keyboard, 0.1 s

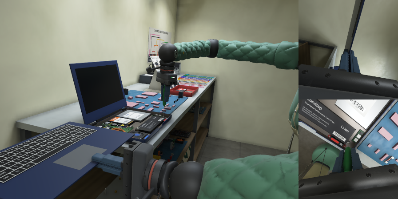R 87 237 1029, 0 100 0, -45 0 89, 17. L -98 254 456, -93 0 37, 0 -100 0, 3. Base. Camera 343, 1 23 97, 100 -6 0

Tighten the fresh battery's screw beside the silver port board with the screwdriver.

R> w1 e11 x17 L> x3
